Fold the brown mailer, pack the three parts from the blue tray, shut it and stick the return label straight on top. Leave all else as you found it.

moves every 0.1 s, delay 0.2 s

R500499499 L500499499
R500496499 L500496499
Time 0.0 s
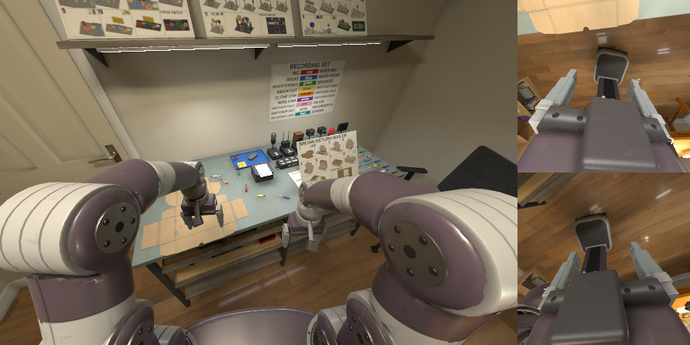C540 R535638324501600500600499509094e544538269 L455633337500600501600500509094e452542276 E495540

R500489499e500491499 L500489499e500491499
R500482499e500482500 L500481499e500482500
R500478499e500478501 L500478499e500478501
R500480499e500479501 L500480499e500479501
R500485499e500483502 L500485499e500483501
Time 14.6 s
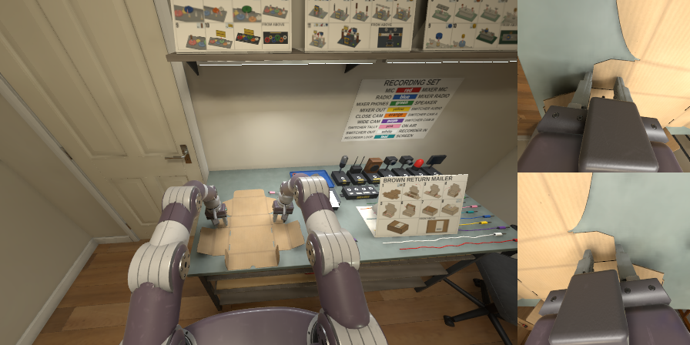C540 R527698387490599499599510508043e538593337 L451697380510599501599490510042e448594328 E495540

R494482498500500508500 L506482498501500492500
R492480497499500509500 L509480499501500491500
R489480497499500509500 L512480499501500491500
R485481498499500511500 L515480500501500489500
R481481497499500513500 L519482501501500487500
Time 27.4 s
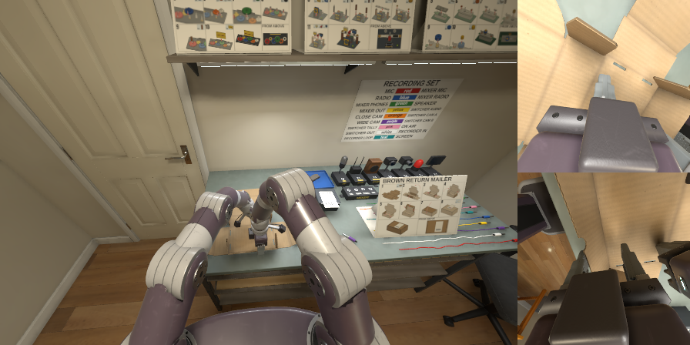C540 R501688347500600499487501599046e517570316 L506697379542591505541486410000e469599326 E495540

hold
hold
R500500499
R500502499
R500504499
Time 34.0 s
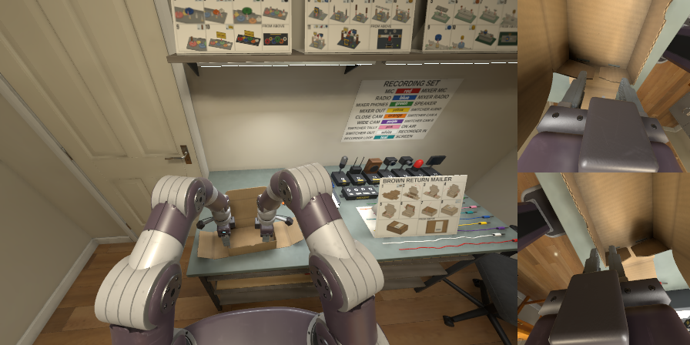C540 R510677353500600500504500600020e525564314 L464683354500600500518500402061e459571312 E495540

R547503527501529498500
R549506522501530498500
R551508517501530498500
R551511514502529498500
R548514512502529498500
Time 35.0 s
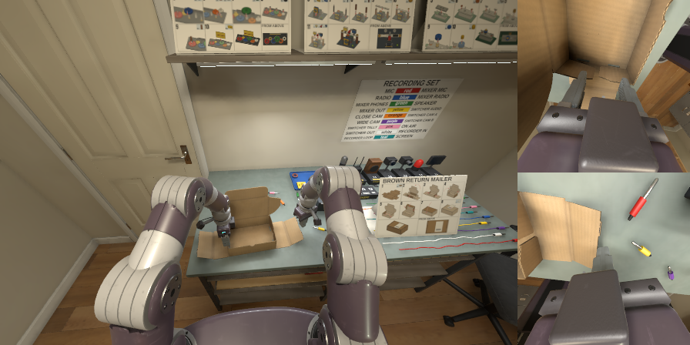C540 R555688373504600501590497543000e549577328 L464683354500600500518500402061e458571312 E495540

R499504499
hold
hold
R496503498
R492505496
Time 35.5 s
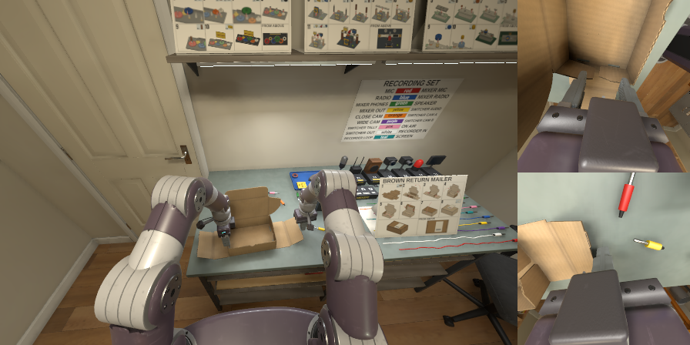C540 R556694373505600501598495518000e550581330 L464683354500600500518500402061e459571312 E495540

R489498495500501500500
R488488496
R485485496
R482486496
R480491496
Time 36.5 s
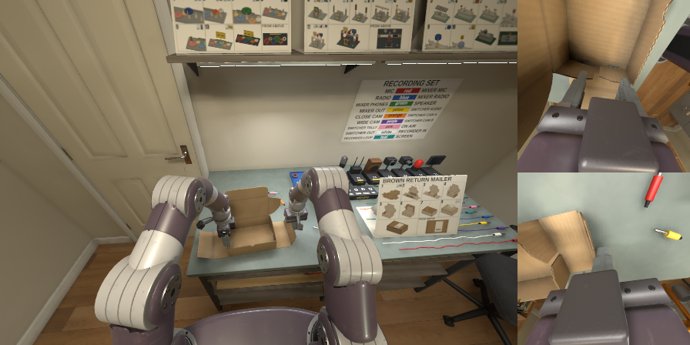C540 R543689370505600501598495517000e541576328 L464683354500600500518500402061e459571312 E495540

R485486497
R483483497
R480483496
R478484496
R477487495
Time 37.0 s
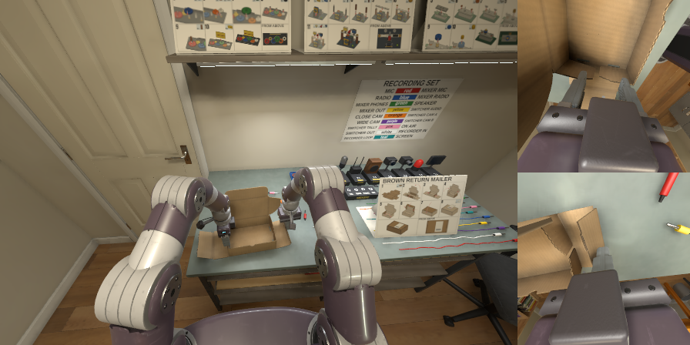C540 R535685369505600501598495517000e537573325 L464683354500600500518500402061e458571312 E495540

R477489495500500501520
R479493496500500504500
R482496497500500506529
R486501499506499506500e498494498 Le500503501
R488505500513499505516
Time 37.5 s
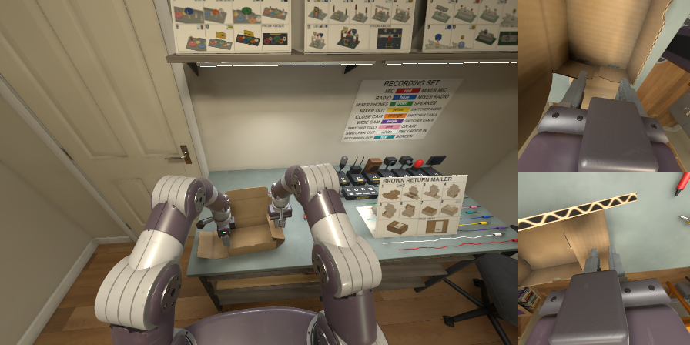C540 R523678367504600501599496517020e531569321 L464683354500600500518500402061e459571312 E495540

R490509501516500504500
R491512501516500504490
R493513503516500504500
R495512505516500504482
R496512506516499504500
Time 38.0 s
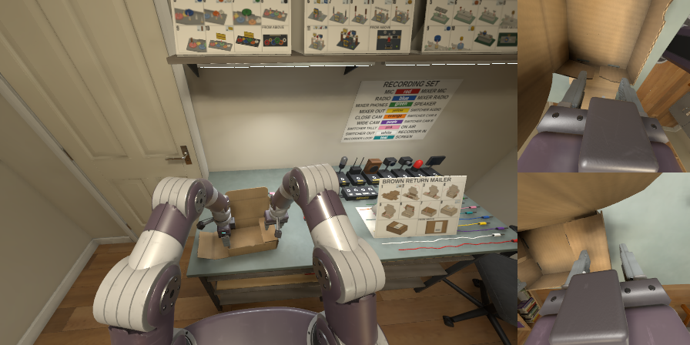C540 R516683368493597524598502518046e529568319 L464684354500600500518500402061e459572312 E495540

R497513506516499503500
R499516507516500503500
R501516507516500502495
R502514504511500501500
R503512501506501500496
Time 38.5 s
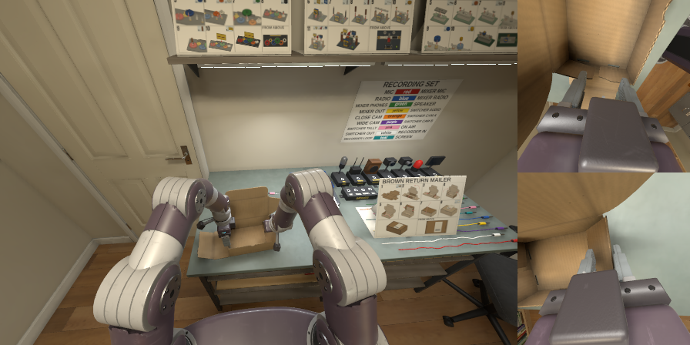C540 R514689371487587548598504519035e528574320 L464684354500600500518500402061e459572312 E495540

R505513500502502498500
R507512500501502496500
R507509500
R505507500
R505507500
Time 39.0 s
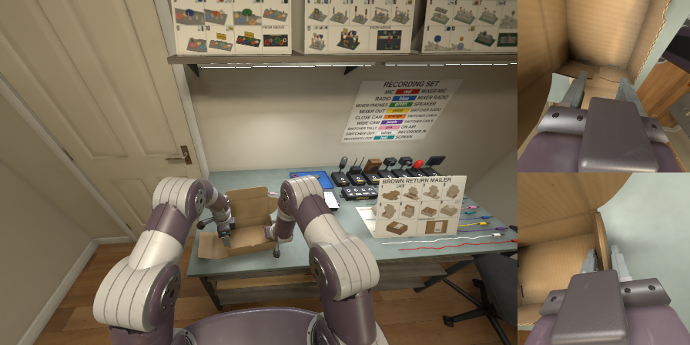C540 R515695372488580558598502518028e527581323 L464684354500600500518500402061e459572312 E495540

R505506500500500500472
R504506500500500500500
hold
hold
hold
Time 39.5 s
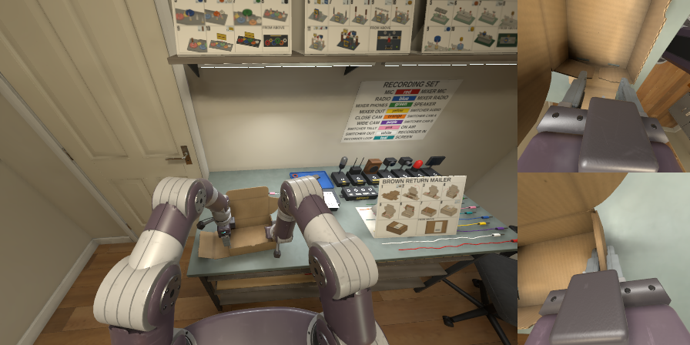C540 R516696372489581558599501517014e527582324 L464684354500600500518499402060e459572312 E495540

hold
hold
hold
hold
hold
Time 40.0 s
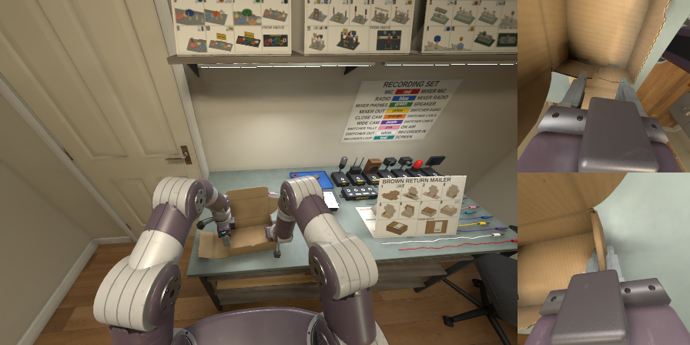C540 R516696372489581558598501517013e527582324 L464684354500600499518499402060e459572312 E495540

hold
hold
hold
hold
hold
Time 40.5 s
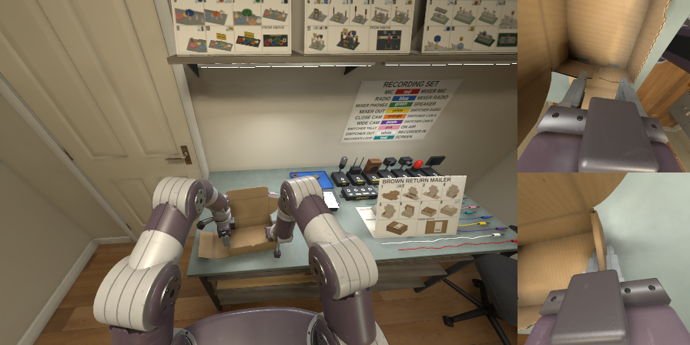C540 R516696372489581558598500518013e527582324 L464684354500600499518499402060e459572312 E495540

hold
R501502499
R500500498
hold
hold
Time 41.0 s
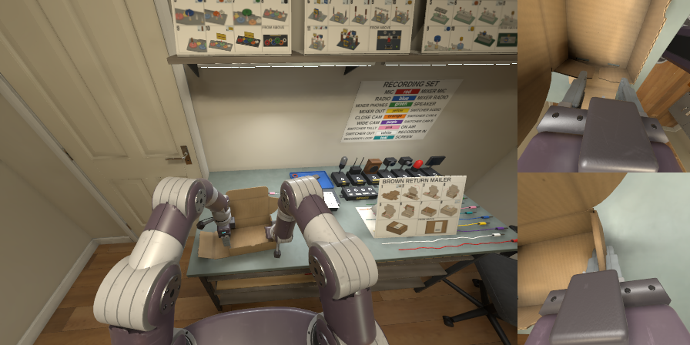C540 R516696372489581558598500518013e527582324 L464684354500600499518499402060e459572312 E495540

hold
R500503500
R500505500 L500503498
R500507501
R500509501
R500510501
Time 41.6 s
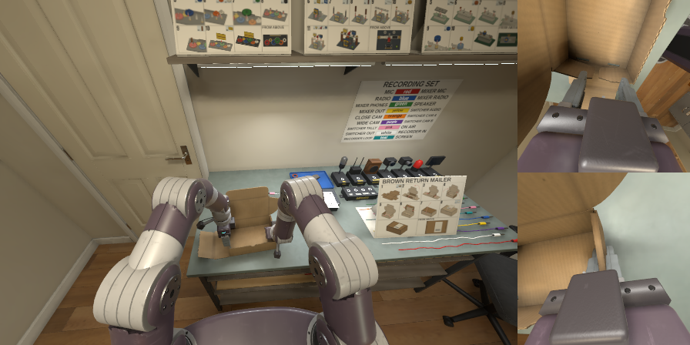C540 R516696372489581558598500518013e527582324 L464684354500600500518500402060e459572312 E495540

R501510501501500500506
R501511501
hold
R500511501
R500511501501500500490
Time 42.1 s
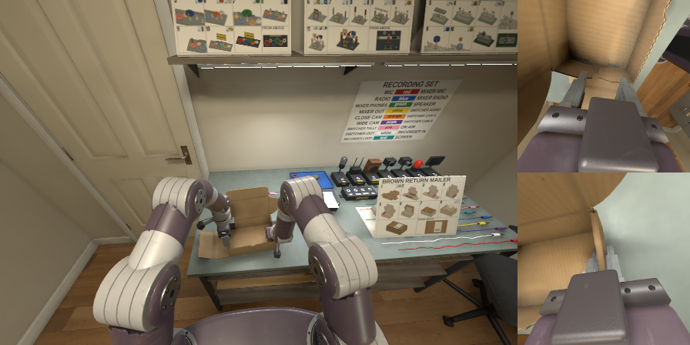C540 R516696372490581558598500517014e527582324 L464684354500600500518500402060e459572313 E495540

R500512501
hold
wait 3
R501505500 L501498500
R501499500 L502494500
R501498499 L502492504
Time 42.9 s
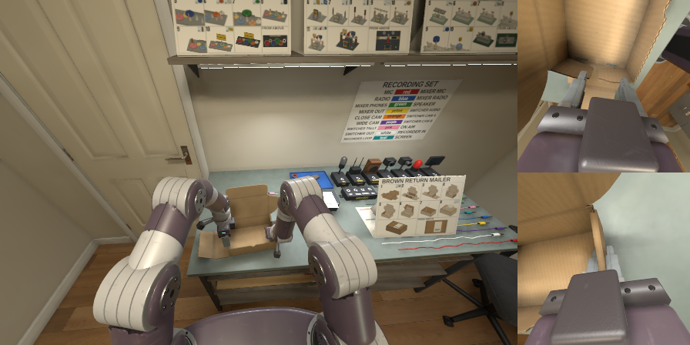C540 R516697373490581558598500517013e527582325 L464684354500600499518499402061e459572313 E495540

L500493505501500500523
R500498499 L499496506
L499500507
L499506505
L499509502
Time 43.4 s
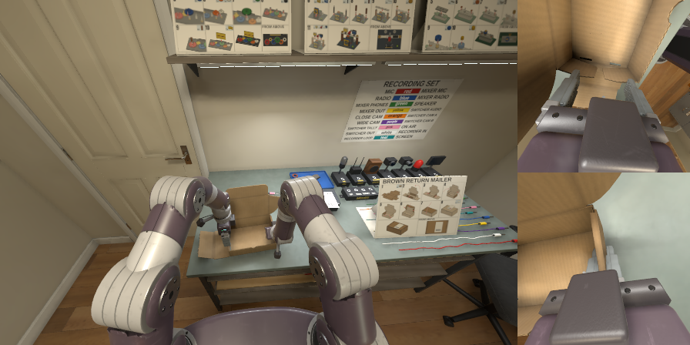C540 R517696371490581558598500517013e527581323 L464681356500600500518500402084e459571311 E495540

L500507500
hold
L500504498
L500504498499500500488
L500505498
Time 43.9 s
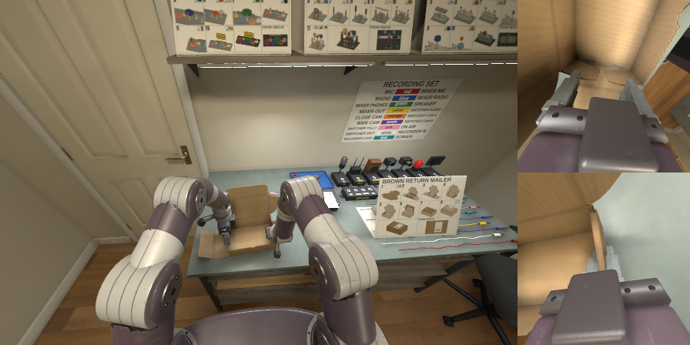C540 R517696372490582557599500517013e527581323 L464683357500600501518501402083e459573313 E495540

R500499500 L500505497
hold
hold
L500505498499500500488
L499506499
hold
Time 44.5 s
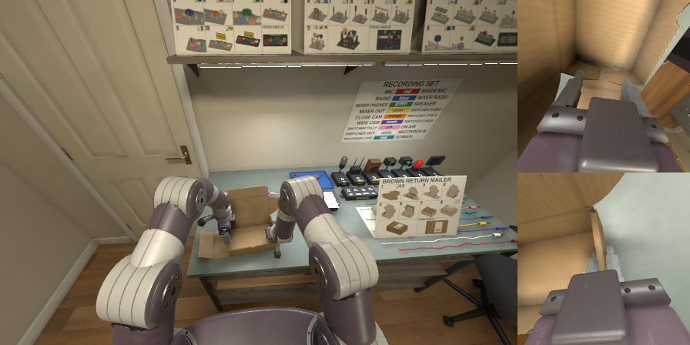C540 R516696371490582557598500517013e527581323 L464683357500600501518501402061e459573313 E495540

hold
hold
R500500501502500501508
R500501501
R500503501 L500505499500501500500
R500505500501500500508 L500504500
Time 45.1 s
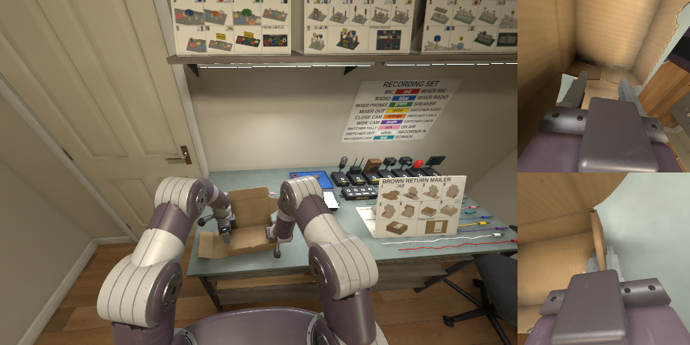C540 R516696372489581557598501518013e527582324 L464684358500600500518500402059e458573313 E495540

R500507500
R500509500 L499504501
R500509500
R500509500
R500509500501500500508
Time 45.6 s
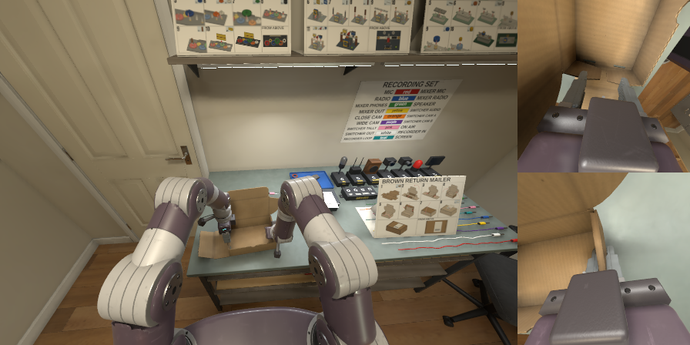C540 R516697373490581557598500517014e527582325 L464684358500600501517501402059e458574314 E495540

hold
hold
R504509500502502496512 L500496501
R508510500503505493500 L499489500499498500460
R506510500503504494500 L495486496499489500460
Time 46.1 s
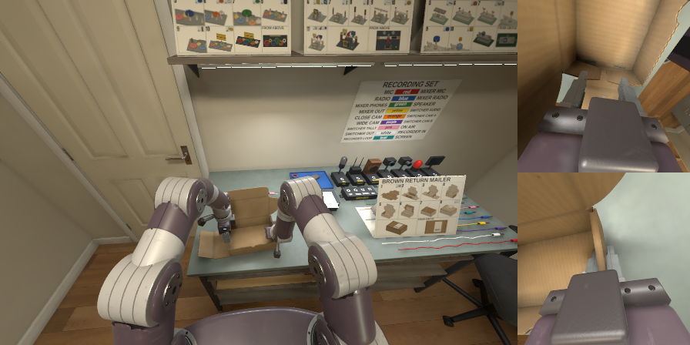C540 R516697372490582557599500517014e527583325 L464684358500600501517501402059e458573314 E495540

L490487491499480501460
R502509500 L483490489500475501480
L476493489500473501500
L470497491500473501500
L466501495500474501500
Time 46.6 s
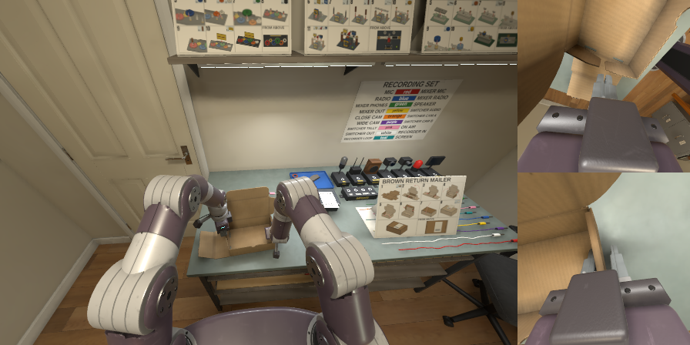C540 R518698372498582557599494513026e524583324 L459678355499600500541501409000e456568310 E495540

L465504497500474502500
R501508500503500501500 L466506498500474502500
R498505499503498504500 L466506498500474502500
R496503498502495507500 L467508498500474502500
R497503498 L470513498500473502500
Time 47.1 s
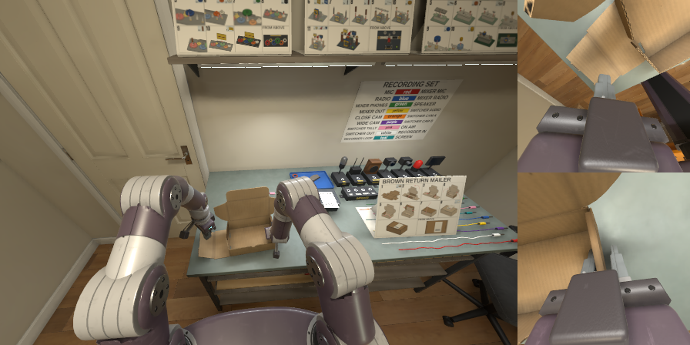C540 R518698372498582557599494513026e525583324 L442679352498600500579502439000e447568309 E495540

R499503498 L474519498501473502500
L484523498501474502500
L493523498501474502500
R501504498502500501500 L498518500501474502500
L501513499501476502500
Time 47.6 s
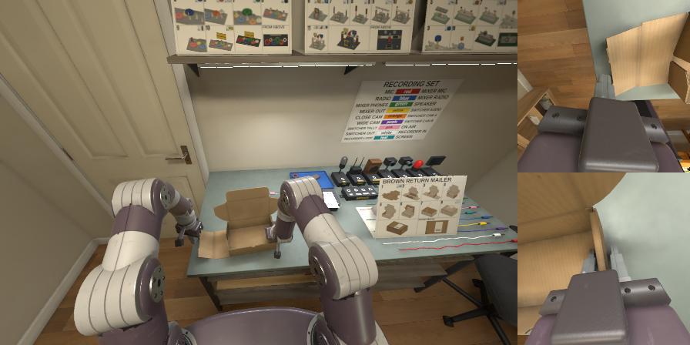C540 R517697371490582557599500517026e527582324 L427687350496600499599503484000e439574311 E495540

L502507499501485501500
L501502499
L500500500501499500500
hold
L501499499
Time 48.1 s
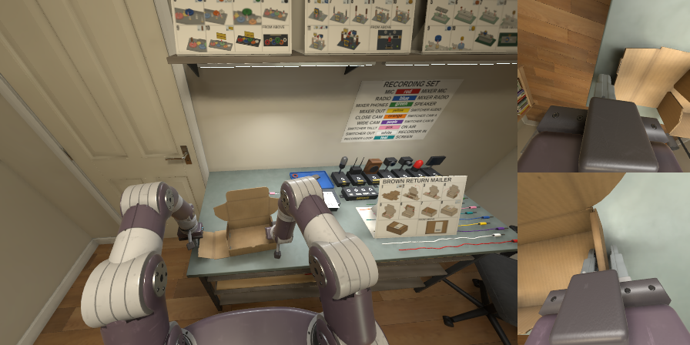C540 R517697371490581557599500517026e527582323 L427693350495600499598505517000e438578314 E495540

L502500499
L505504499
L509506499
L511498499
L513489500
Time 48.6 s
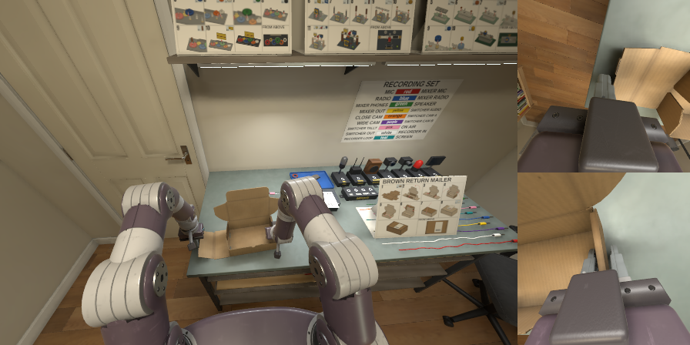C540 R517697371490581557599500517026e527582324 L428695350495600499598505517000e439579314 E495540

L516485501
L518486502
L520491502
L520497502
L519502503
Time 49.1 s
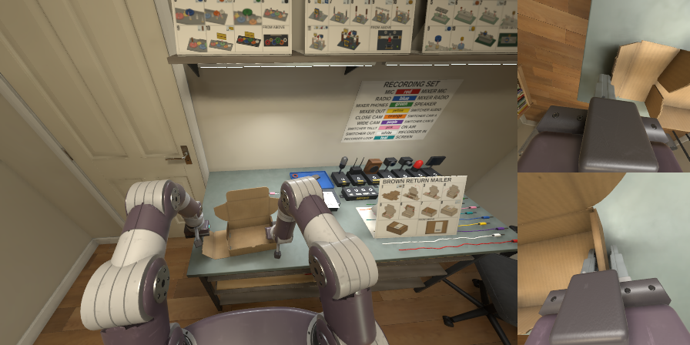C540 R517697372490581557599500517026e527582324 L435689351495600500598505518000e443575313 E495540

L517503503
L515499502
L514492502
L515486502
L518483502500500500500
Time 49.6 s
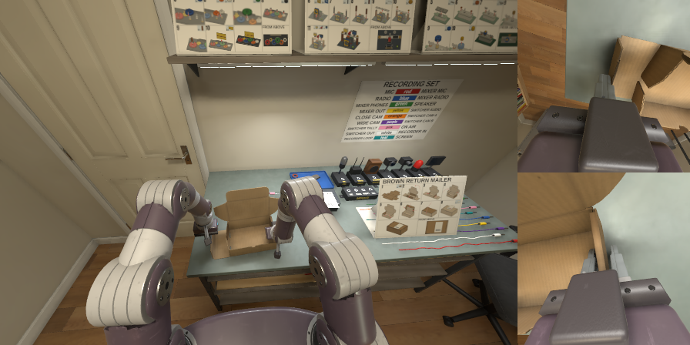C540 R517697371490582557599500517026e527582323 L444689353495600499598505517000e449575313 E495540

L520483502
L521485503
L523487503
L524489504500500499520
L522492503500500497500
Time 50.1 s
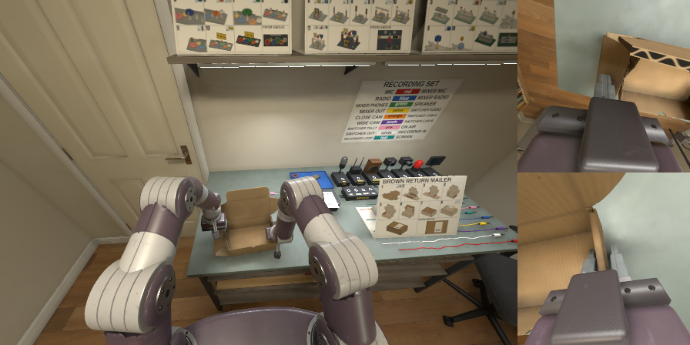C540 R517697371490581557599500517026e527582324 L453681355494600499598506518000e454571311 E495540

L518496503502500494540
L514501503508500495500
L511505504514500496516
L509509504517501497500
L508512505517501498490
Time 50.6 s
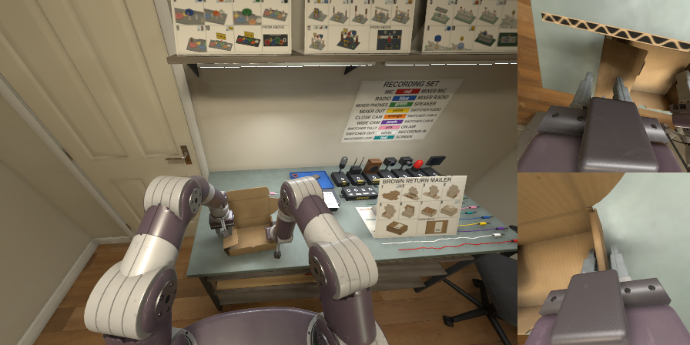C540 R517697371490581557599500517026e527582324 L463679357500600507598499518053e458569309 E495540

L506513505517501498500
L505513506517502497488
L503513507517502499500
L501513507517501501500
L499514506516500502497
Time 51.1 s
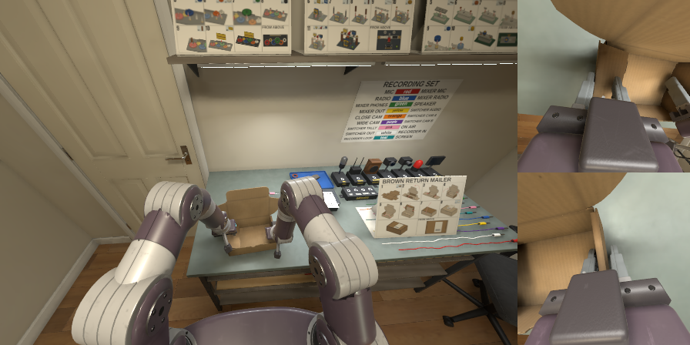C540 R517697372490581557599500517026e527582324 L466685360505592538598489513035e459570306 E495540

L498516504515500503494
L498514503510497507500
L497513500504495509497
L496513498500495508500
L494512497499496506500
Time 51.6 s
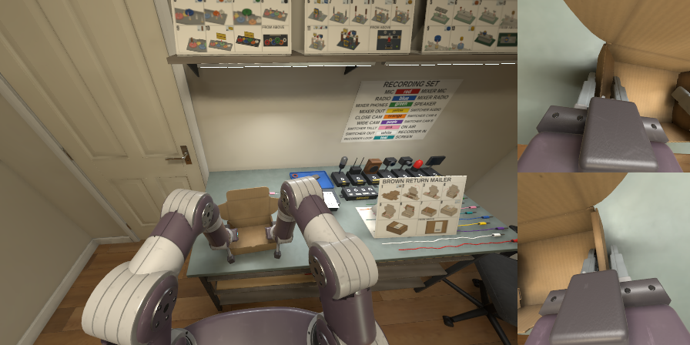C540 R517697372490581557599500517026e527582324 L466692363498581559599493513028e462578309 E495540

L494509497
L495507498
L495506498
L496506498499500501472
hold
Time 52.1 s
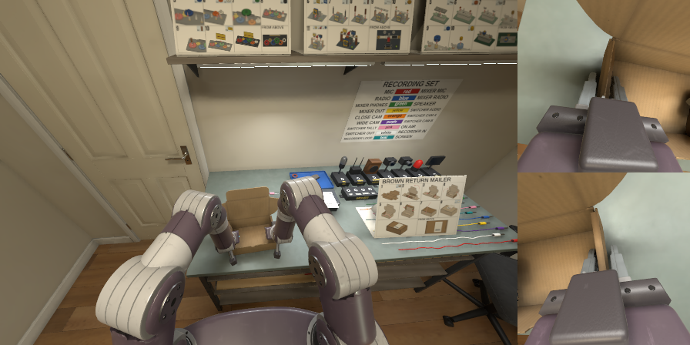C540 R516697372490581557599500517026e526582324 L464695363490580559598499518028e466582311 E495540

hold
hold
hold
L498502498
L498501498
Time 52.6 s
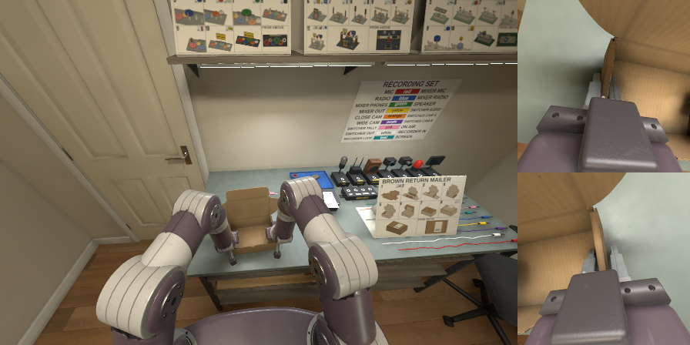C540 R517697372490581557599500517026e526582324 L464695363490581558598500518014e466582312 E495540

hold
hold
hold
hold
hold
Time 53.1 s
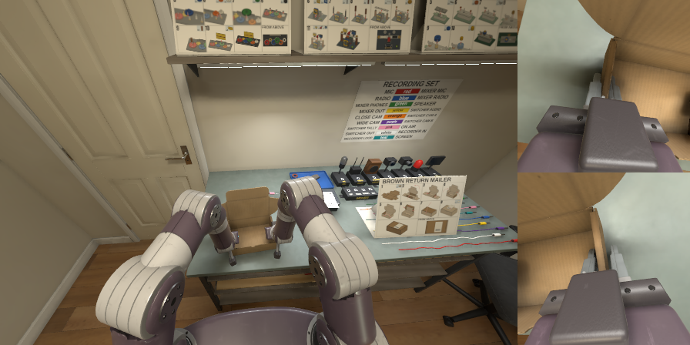C540 R517697372490581557599500517026e527582324 L464695363490581558598500518013e466582311 E495540

hold
hold
hold
hold
hold
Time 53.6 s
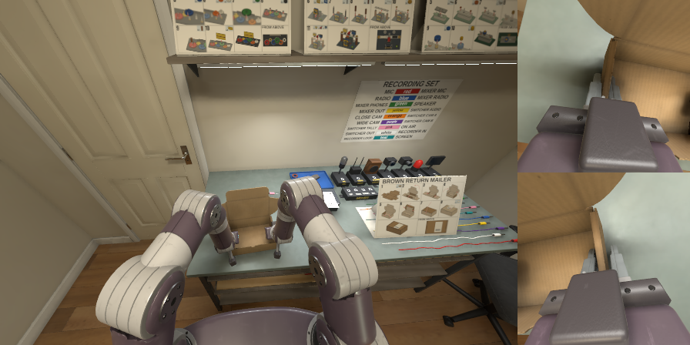C540 R517697372490581557599500517026e527582324 L464695363490581558598500517013e466582311 E495540

R501504498 L500502500501499500508
R501503498 L500503500
L500506500
L500508500
L500509500
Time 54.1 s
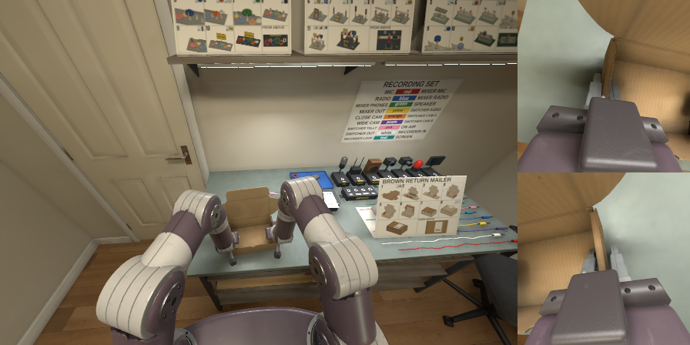C540 R517697372490581557599500517026e527582324 L464695363490581558598500518013e466582312 E495540

L500510500
L500509500501500500508
hold
L500508501
hold
